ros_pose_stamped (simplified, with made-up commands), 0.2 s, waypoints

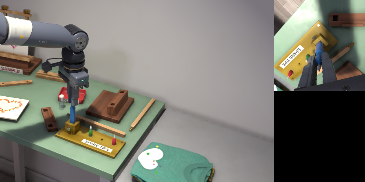R 610 -247 138, 0 -1 -100, 42 91 -1, 12. Camera -284 -845 850, 79 33 -52, 44 -89 11
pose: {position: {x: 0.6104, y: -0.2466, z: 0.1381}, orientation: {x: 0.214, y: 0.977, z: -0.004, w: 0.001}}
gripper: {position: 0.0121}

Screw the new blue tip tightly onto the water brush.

pose: {position: {x: 0.6100, y: -0.2463, z: 0.1364}, orientation: {x: 0.431, y: 0.902, z: -0.003, w: 0.002}}
gripper: {position: 0.0000}
